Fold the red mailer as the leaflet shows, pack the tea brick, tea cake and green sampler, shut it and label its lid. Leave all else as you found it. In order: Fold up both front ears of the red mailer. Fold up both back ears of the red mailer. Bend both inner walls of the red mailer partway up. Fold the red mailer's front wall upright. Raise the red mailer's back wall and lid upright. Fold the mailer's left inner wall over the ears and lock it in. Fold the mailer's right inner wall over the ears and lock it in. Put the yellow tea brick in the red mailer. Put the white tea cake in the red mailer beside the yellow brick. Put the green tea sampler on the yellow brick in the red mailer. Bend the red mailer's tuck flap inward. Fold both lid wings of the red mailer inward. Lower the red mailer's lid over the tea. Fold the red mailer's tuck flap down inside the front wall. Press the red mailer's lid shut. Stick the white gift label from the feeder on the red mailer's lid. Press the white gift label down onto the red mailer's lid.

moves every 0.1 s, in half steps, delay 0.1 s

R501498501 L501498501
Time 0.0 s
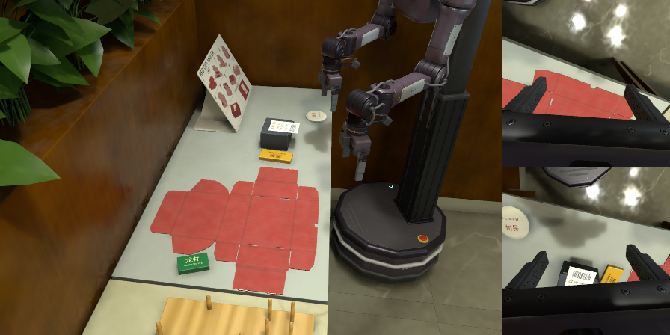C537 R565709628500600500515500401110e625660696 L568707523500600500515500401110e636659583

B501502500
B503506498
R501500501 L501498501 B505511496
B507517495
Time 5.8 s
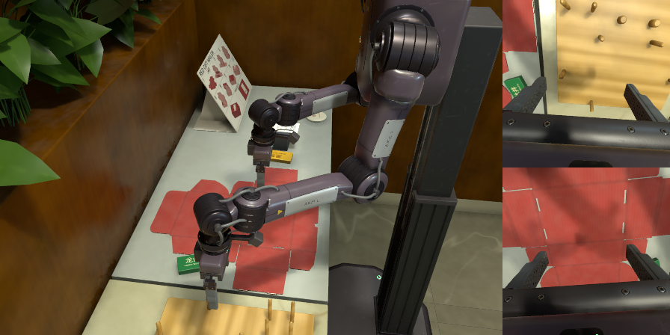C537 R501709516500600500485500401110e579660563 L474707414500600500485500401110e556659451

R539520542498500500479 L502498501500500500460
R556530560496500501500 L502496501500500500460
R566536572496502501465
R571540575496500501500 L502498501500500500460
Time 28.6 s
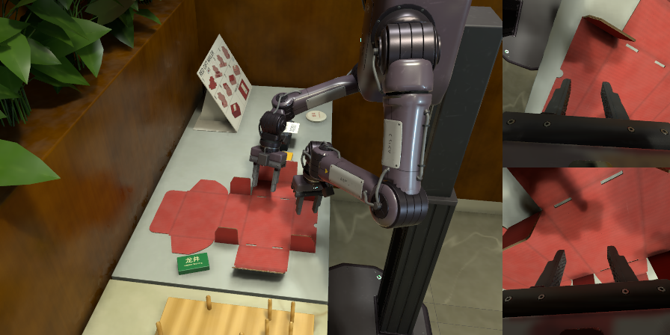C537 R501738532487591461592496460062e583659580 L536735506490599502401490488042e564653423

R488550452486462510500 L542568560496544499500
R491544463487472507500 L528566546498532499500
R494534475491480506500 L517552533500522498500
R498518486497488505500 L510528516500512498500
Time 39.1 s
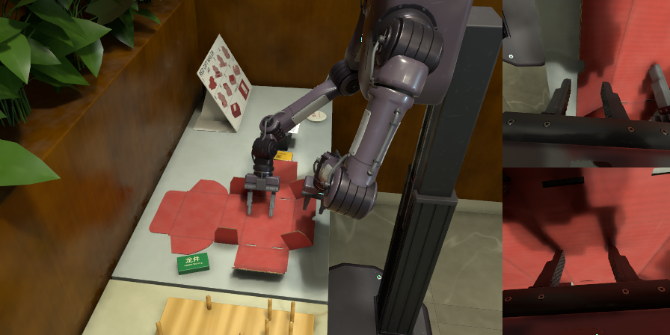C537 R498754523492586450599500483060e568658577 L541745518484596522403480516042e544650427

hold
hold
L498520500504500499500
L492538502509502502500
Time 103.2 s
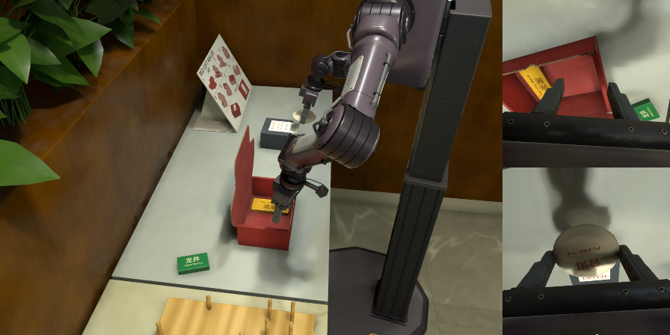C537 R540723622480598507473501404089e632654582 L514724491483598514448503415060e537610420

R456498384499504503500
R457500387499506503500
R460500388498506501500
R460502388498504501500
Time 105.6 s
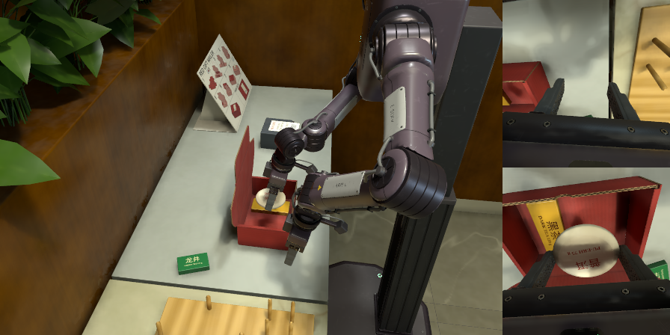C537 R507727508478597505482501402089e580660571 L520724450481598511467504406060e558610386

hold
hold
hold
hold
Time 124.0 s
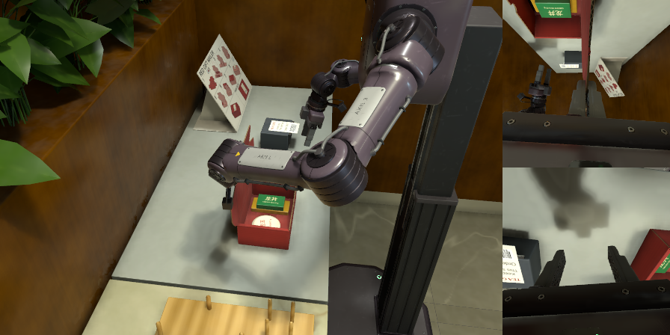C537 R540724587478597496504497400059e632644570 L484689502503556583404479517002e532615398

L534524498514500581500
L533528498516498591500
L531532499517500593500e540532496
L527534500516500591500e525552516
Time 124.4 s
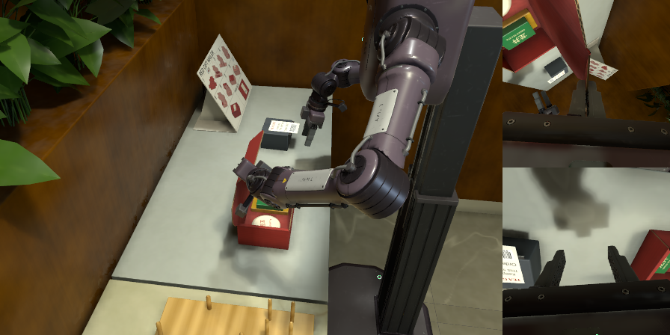C537 R540724587478597496504497400059e632645570 L491692501469535589439421510002e544617393

L518536500514500589500
L513534501514500589500
L507534502513500585500
L500530502514500581500
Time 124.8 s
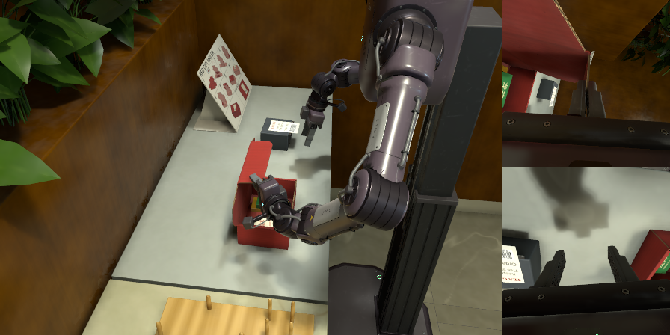C537 R540723587478597496504497400059e632645570 L493699501458497591504400498002e549635403

L499524502512498571500
L499518502510498557500
L500510502505498530500
L502500501500498498500
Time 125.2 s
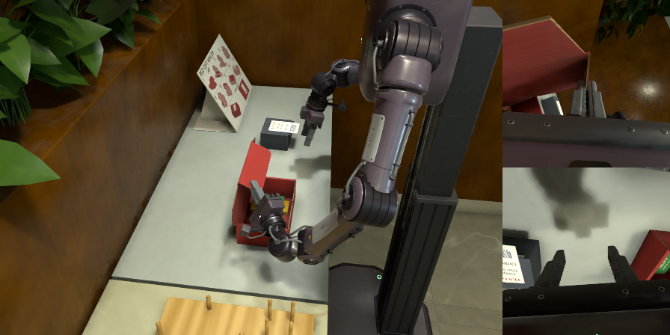C537 R540724587478597496504497400059e632645570 L493703501464474590544411491002e552649420

L504486499493500465500
L505478497491500438500e470424413
L503472497488500420500e471406408
L501470498485500409500
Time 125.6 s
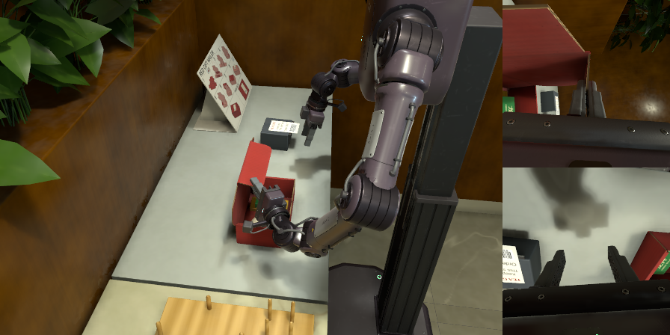C537 R540724587478597496504497400059e632645570 L493699501457498590503400499002e547634403

L500472500486502413500
L496478501487502423500
L498486500492502451500
L502496500497502480500
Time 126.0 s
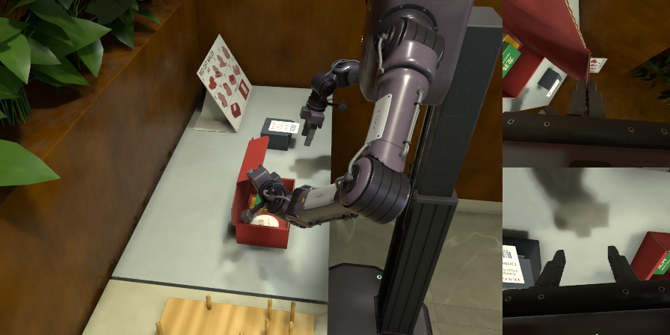C537 R540724587478597496504497400059e632645570 L492693501465529589450414508002e544619393

hold
hold
L502498500500500500500
hold
hold
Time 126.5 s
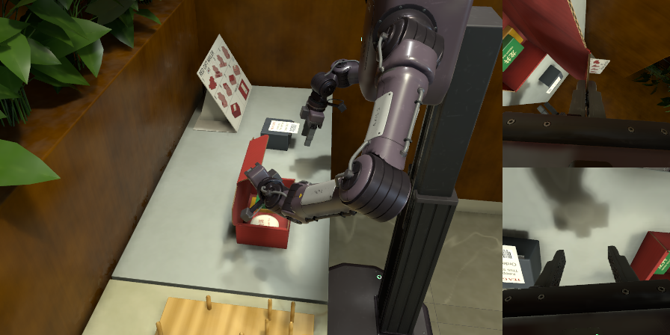C537 R540724587478597496504497400059e632645570 L492693501465530589449415509002e544618393

hold
L502500500500500502520
hold
L502500500500500500500
hold
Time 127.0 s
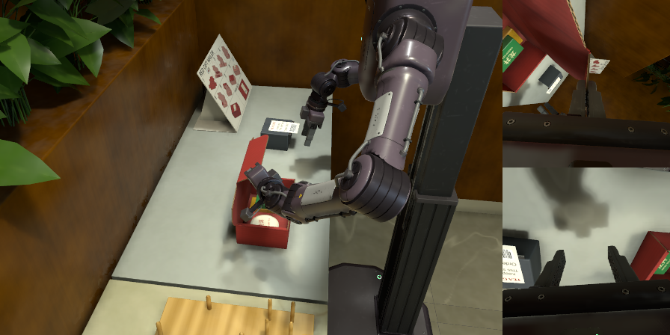C537 R540724587478597496504497400059e632645570 L492693501465530589449414509006e544618393

hold
hold
R502500501500500500497
R491498498499490502500 L511492485
R471494493494476508493 L521484460500500500504
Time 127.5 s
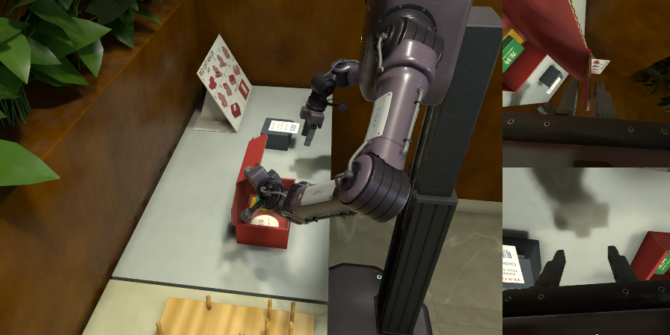C537 R540724587478597495505497400059e632645570 L492693501465529589449414508022e545617392

R452490489489464515500 L522488441497500488500
R438488484486452518495 L519500435491498471505
R432488482484446520500 L510518440485496456500
R430488484484444520495 L503534448483496447504
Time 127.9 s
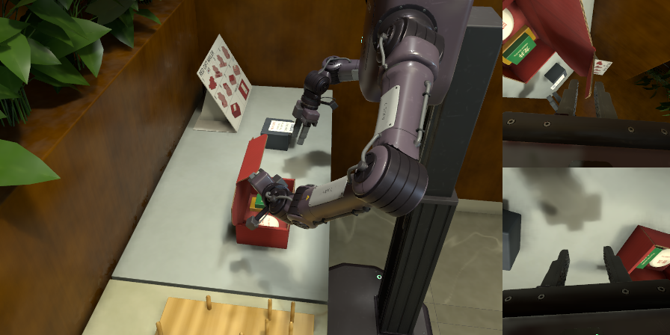C537 R528721583471593480536491407047e620652578 L496692488469539587436424512027e549607387

R432486482483444521500e427508595 L495544454480494443500
R434484482483444521495e426490615 L485548458479494441500
R436486483484444520500e417478612 L462554462479496441500
R438486483483444523495e405472598 L433562461479496441500
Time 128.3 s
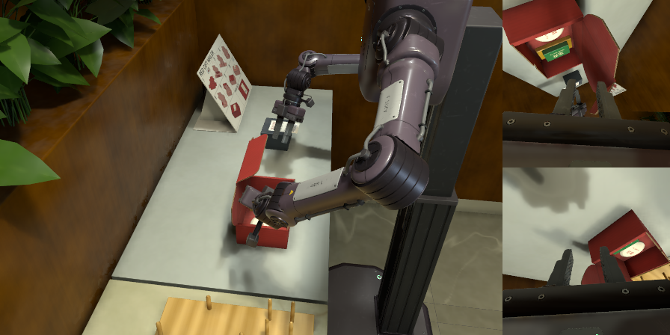C537 R513719579471585455573490433037e603651600 L493703477488561578410460517029e543608389

R438486483483444521500e392468581 L424558467483494447500
R438486483484444520500e380464563 L433546478486496460500
R448486488486452520500e388464540 L458528488490498478500
R463488493489464515500e410470520 L486508495496500491500
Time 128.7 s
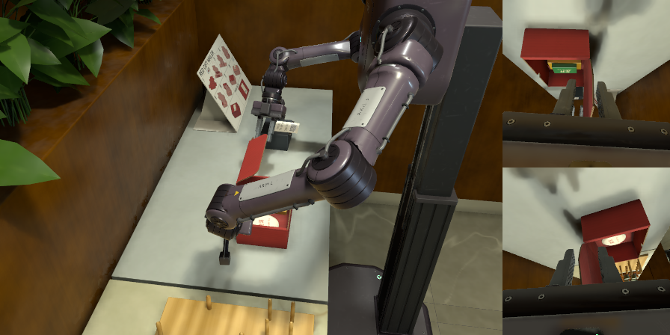C537 R498716575482574435595497470032e579643614 L477714471509570571401496516029e527616402

R482490494494478510500e440482509
R498494499499492504497
hold
R502500500500500500500
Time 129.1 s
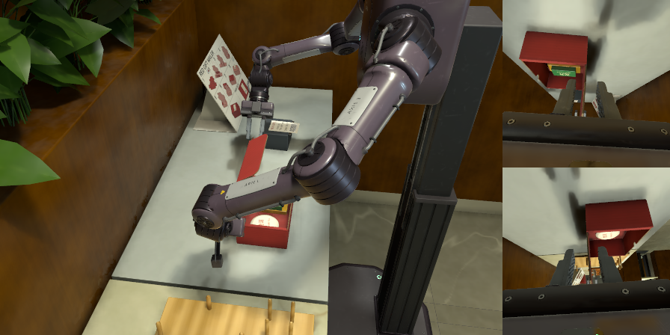C537 R495715575487571430599502484032e572641616 L477715471510571570401498516029e527616403

L499500502
hold
hold
hold
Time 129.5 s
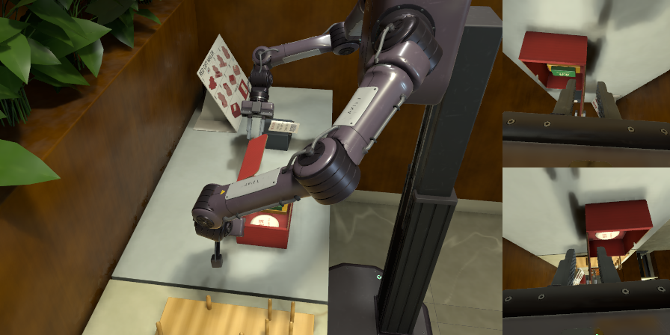C537 R494715575487571430599502484029e572641616 L477715471510571570401499516029e527617403

hold
R502498500
R501498496 L503498503
R498498482e492498500 L504498516
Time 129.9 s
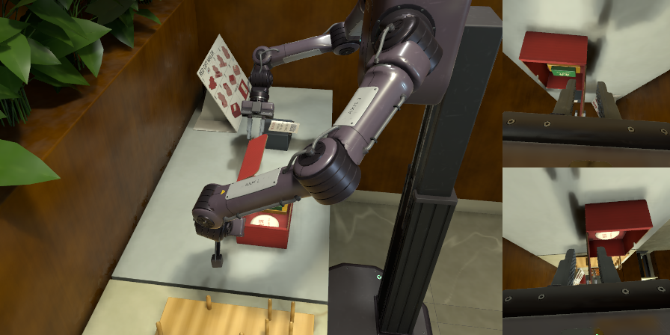C537 R494715575487571430599502484029e572641615 L477715471510571570401498516029e527617403

R496500468500500498491e490494502 L508498531500500500491
R494500458e488496501 L510500541
R495498454500500500479e491500496 L509500545500500500480
R496496460e492502494 L508498539
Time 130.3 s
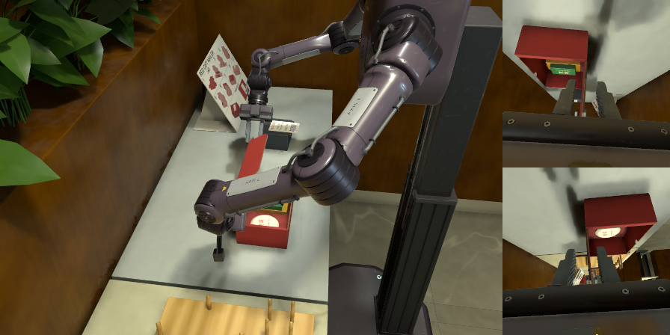C537 R493715567488571430599501484029e570641616 L478715478511571570401499516029e526618404

R499498471500500500471 L507496529500500500471
R500500485 L506498515
hold
hold
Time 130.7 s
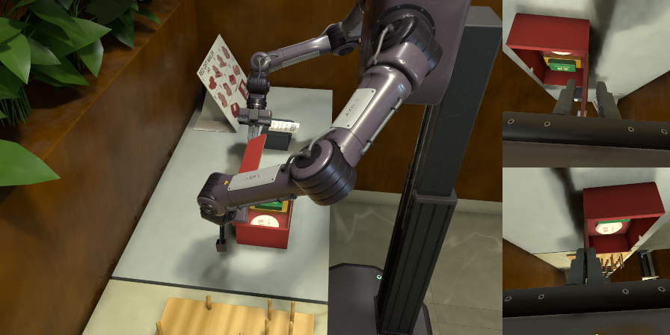C537 R492715562488571430599501484002e570641615 L479715483511571570401499516026e526619405

hold
hold
R504500499500504500500 L502498501500498500500
R509500496500518500500 L508500500500484500500
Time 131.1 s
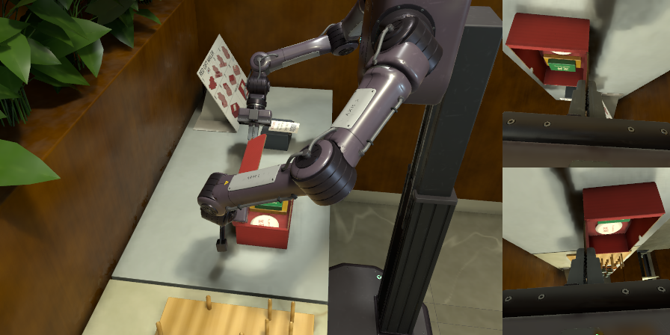C537 R492715562488571430599501483002e571641615 L479715483511571570401499516002e526619405

R516500492500536500500 L517500502500466500500
R526502487500560502500e608494518 L532500504500442500500
R532502480500578502500e626484516 L541502508500422502500e581494451
R533502469498590500500e629500480 L543500516500410500500
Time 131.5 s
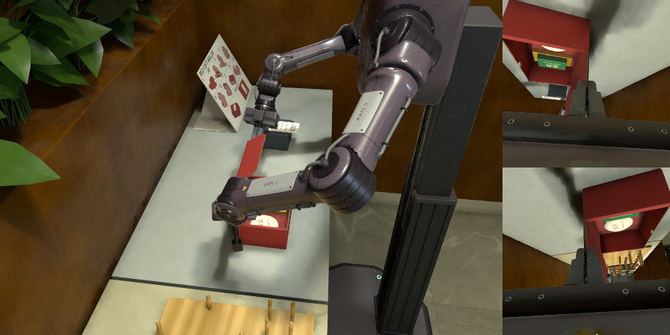C537 R496715561464571439587501451002e593640618 L483715483486571569402498482002e541618395

R526500465498594500500 L539500523501408498500
R518500465498586500500 L528500528502414500500
R510500467496578501500 L522500532502422500500
R508500475496556501514 L518500522502446500514
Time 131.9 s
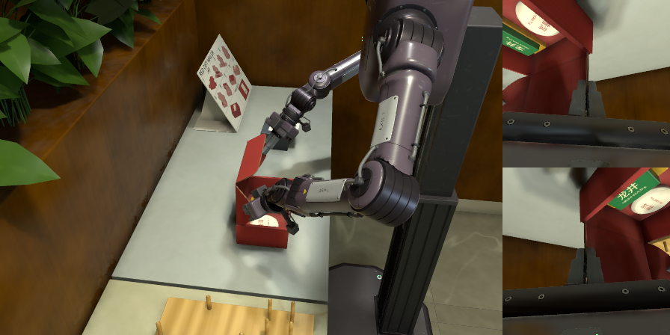C537 R501715554433570475536501407002e616646601 L490715487445570545436498424002e551627396

R508500490498520500500 L513500509
R498500507498480500522 L498500499502520500522
R489498521498446500500 L485498489500556500500
R489500532500428500507 L480498478500572500528
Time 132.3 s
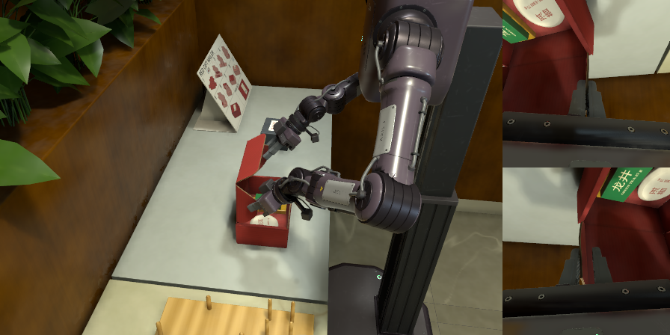C537 R501715553432570478531501405024e614645604 L491715488443570543439499421006e550625395

R497500538500428500500 L485500467500572498500
R507498544500434498526 L491500457500566498528
R513496550500438498500 L495498448500560500500
R507498552500442500540 L491498447500558500540e462480505
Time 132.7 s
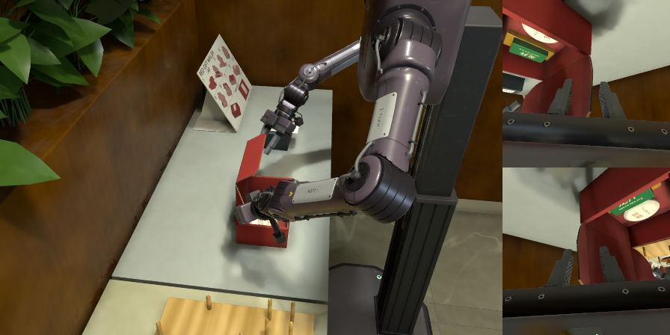C537 R500715562452570448574501433052e599637620 L487715481472571565408499462052e545616392

R484498543500442500500 L472500464498558500500
R463498532500442498521 L455498486500558500522
R450498513500450498500 L451498508500550498500
R454496497500462500500 L457498519498538499500
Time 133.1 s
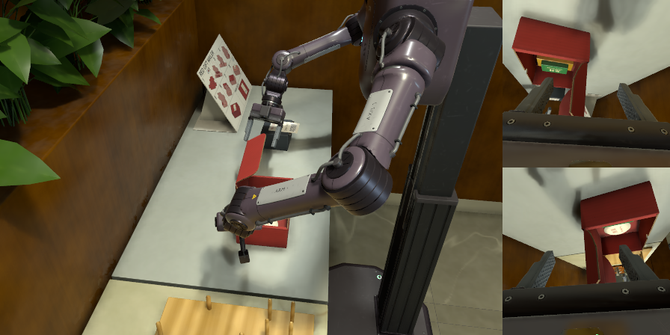C537 R496715570478570432595501470091e575636621 L480715474501570571400498503092e530618401

R478494493500478500500 L479496514498520500500
R499496496 L499496504500506500500
hold
hold
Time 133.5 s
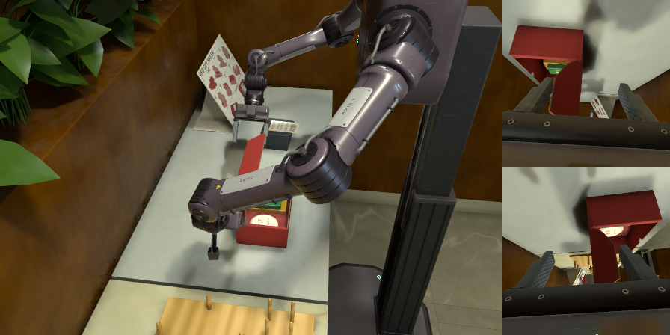C537 R491715570488570430599500483091e568636620 L475715477511571570401499517092e525618405

hold
hold
R496500501 L497500503
R498498500 L499500502
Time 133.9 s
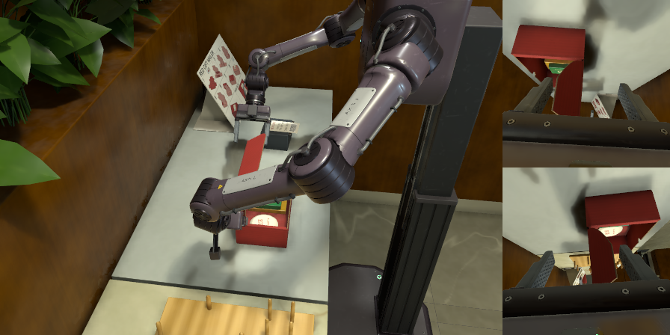C537 R491715570488570430599500483091e567636619 L475715477511571570401499517092e524619406

hold
hold
hold
hold
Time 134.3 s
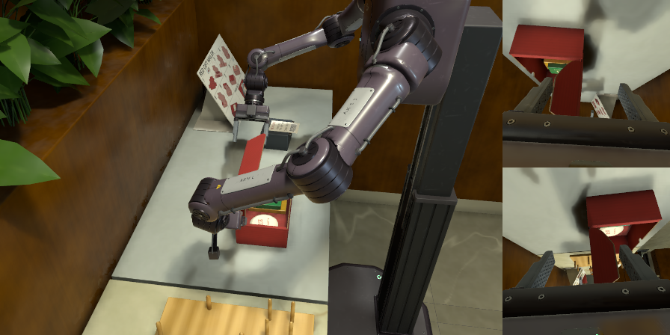C537 R490715570488570430599500483091e567636619 L475715477511571570401499517092e524619406

R487500489500498502500 L497500513500498502500
R478498477500496502500 L496498526500496502500
R493498473 L510498524
R516500471 L526498522
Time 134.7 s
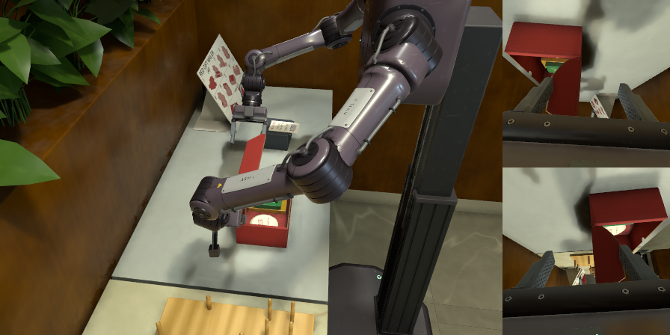C537 R487715566489570430599501485092e564637617 L474715481509571570401498515092e525620406

R523500468 L533500527
R521498462 L533498533
R512498458e508516484 L524498539
R505498453500500500500 L517500543
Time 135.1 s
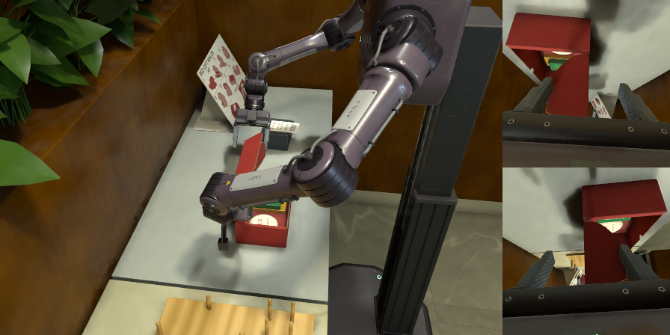C537 R491715559489571430599501485092e568639616 L481715487509571570401498515092e527621405

R495500454 L507500546
R489500457500500500468 L500500543500498500468
R490496459 L502496543
R495494462500500500460 L508494539500500500460
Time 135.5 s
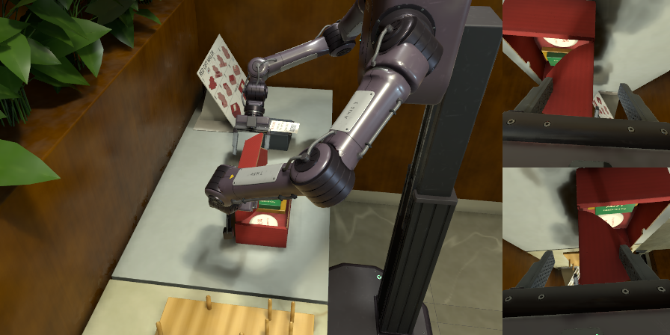C537 R490715549489571430599501485091e566642612 L482715496509571570401498514092e525623409

R496494474500500500460 L503494528500500500460
R493498489500500500460 L497496513500500500460
R495500497500502502460 L497498505500500500460
R498498499499502502460 L500500502500500500460
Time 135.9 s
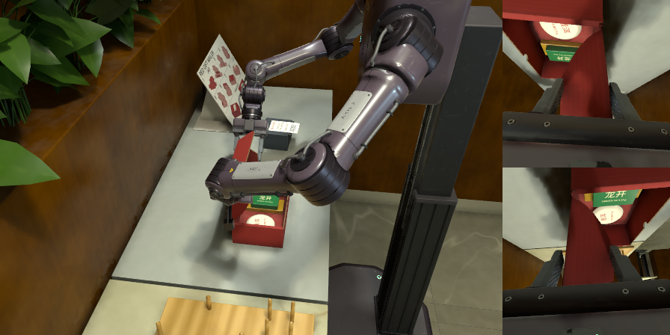C537 R488715545489571430599501486052e564643611 L482714501510571570401499515052e524624411

R502498500498500500460 L500500500500498502460
R504498499500500500460 L502498500500498502460
R503498497500500500460 L502498500500500500460
R504500499500500500490
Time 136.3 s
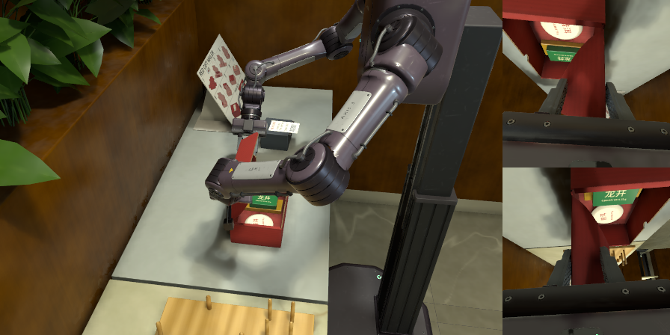C537 R488714545489571430599501485023e564643611 L482715501509571570401498514047e524624411

R504500499500500500492 L500500502500500500460
R502500500500500500495
hold
hold
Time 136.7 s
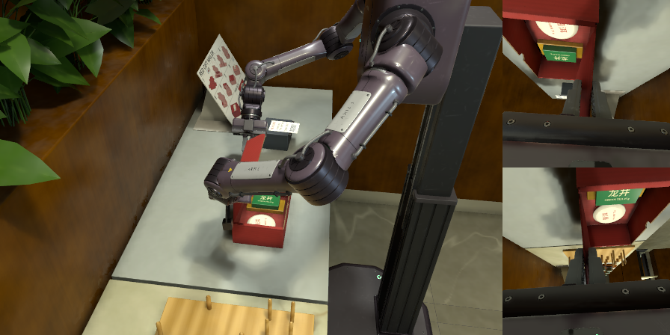C537 R488714545489570430599501486006e564642611 L481715501509571570401498515007e524624411

L504500501
hold
hold
R508502500502502510500 L510500500502498510500
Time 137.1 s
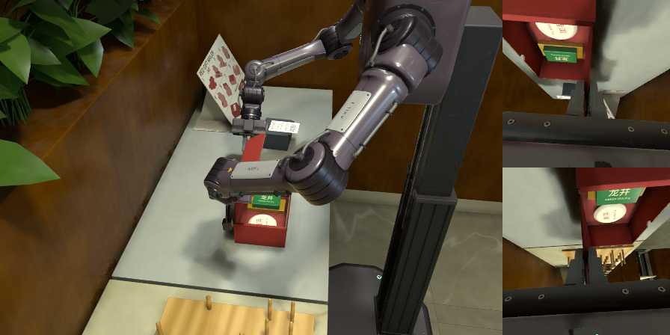C537 R488714545490570430599501486005e564642610 L481715501510571570401498515006e524624411

R516504498505502521500 L518502500503498520500
R524506496505502530500 L526504498505498530500
R528508497505502536500 L530508497506498533500
R528510497505504538500 L530510497507498535500
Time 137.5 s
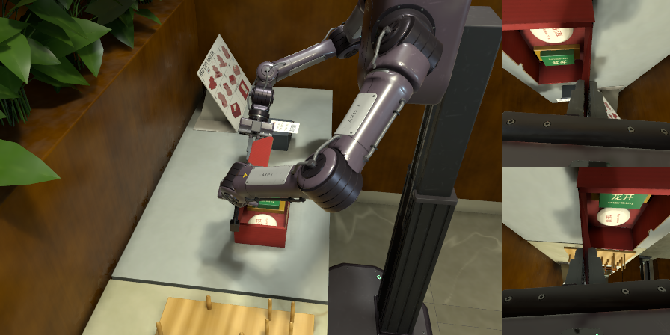C537 R492715544475569432597522487005e577643615 L486715501495569572404477515006e531624404

R528514495505504538500 L528512497507498537500e535502477
R526516496505502538500 L528516497507498537500
R524518496505502538500 L528518497507498535500
R524520496503502538500 L526520498506498533500
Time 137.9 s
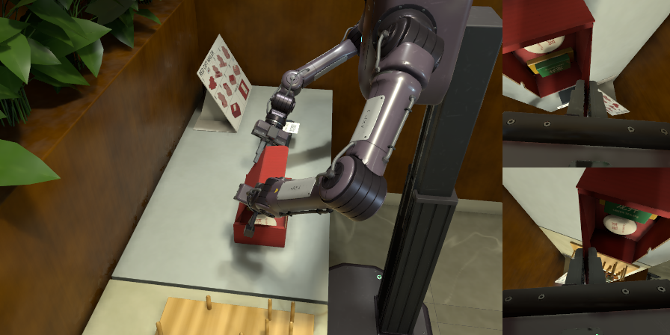C537 R498718543455562435586550488006e591642616 L491718500475561575415449513006e539625400

R524522496503502536500 L526522498506498533500
R522524497503502536500 L524524498507500535500
R520524497505502536500 L522524499506500533500
R516520496503502528500 L516522498506500525500
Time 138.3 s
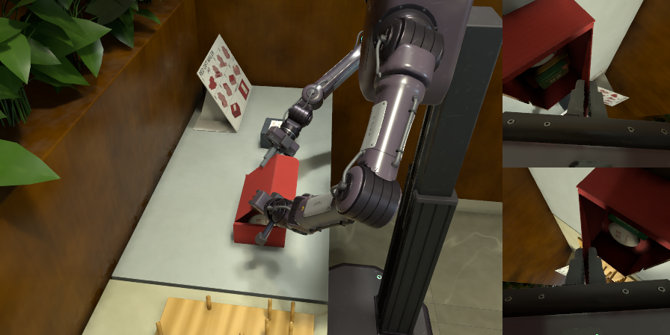C537 R502722543439548438567574491006e600643614 L496722499459548577433426511006e546631401

R510516498500502518500 L512518499504500517500
R506510499500500508500 L508512500502498508500
L504506501502498500500
hold
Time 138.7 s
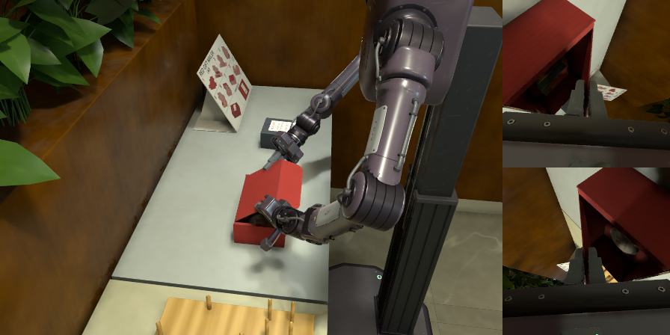C537 R504724542434543438560580492006e601644612 L497724499454543578441420509006e548634403

hold
L500500500500500500500
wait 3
L502500500500500500500
hold
hold
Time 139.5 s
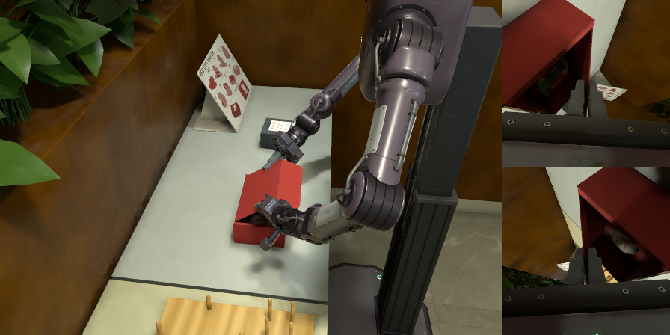C537 R504724542434543438560580492006e601644612 L497724499455543578442419510005e548633402

hold
L502500500500500500517
hold
hold
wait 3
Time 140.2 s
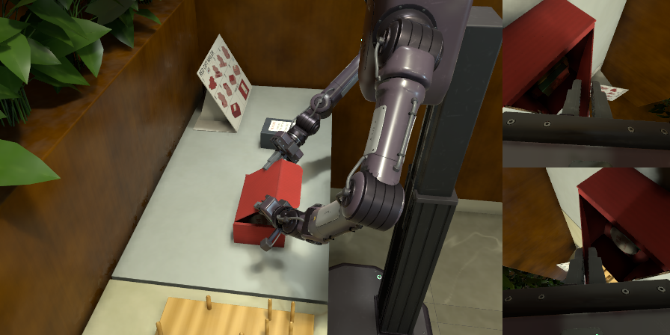C537 R504724542434543439560580492006e601644612 L497724499455543578442420511023e548633402

L501494498502498500500
L513490476503498497500
L524482455
L533474449501498498500
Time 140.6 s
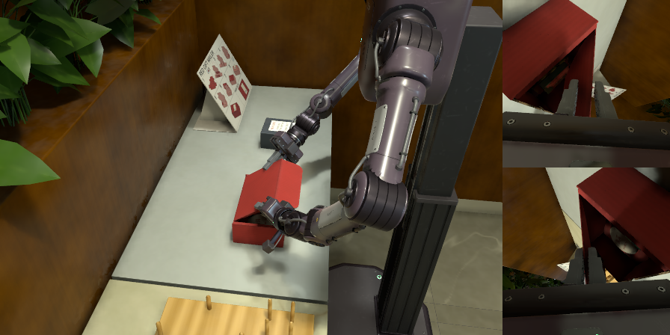C537 R503723542434543438560580492006e601644612 L500722494454543578440420509023e550630399

L537468458502494493495
L532464480507480478500
L528462503511468460491
L529462517511462454500
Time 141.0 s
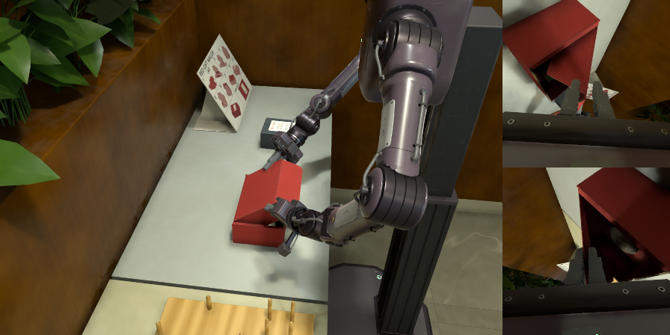C537 R503723542434543438560580492006e601644612 L507714488451547574427432496013e554622392

L531462523511460454496
L530464528514462455500
L531470532514462455500
L529478534511460454500
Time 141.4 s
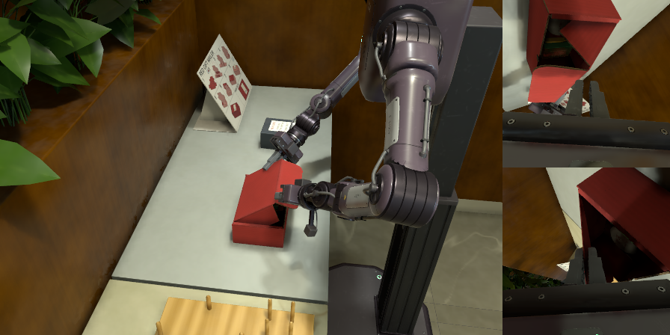C537 R503723542434543438560580492006e601644612 L513707494449558563414462466009e556620391

L533484539511460454500
L533494548512458458500e501538522
L533502556513456460491e505556536
L532506572511456462500
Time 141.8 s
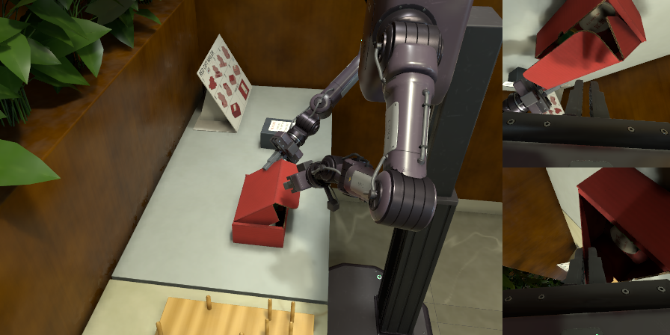C537 R503723542434543438560580492006e601644612 L520705505452570553423496437009e557629396

L535510582511456462500
L533512584511454462500
L530514577511454462500
L520520557510458465500
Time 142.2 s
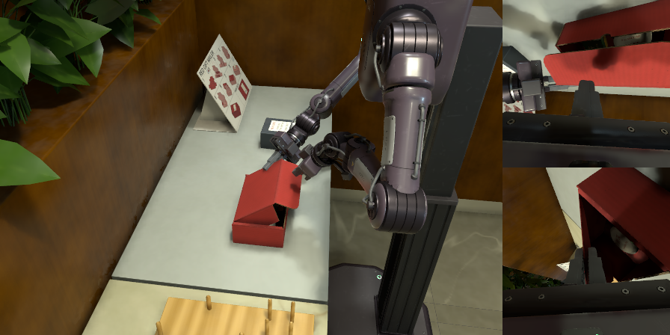C537 R503723542434543438560580492006e601644612 L527708523457579544452521415000e564647413

L509524535507466471500
L498528515504480484500
L493528504
L496516499
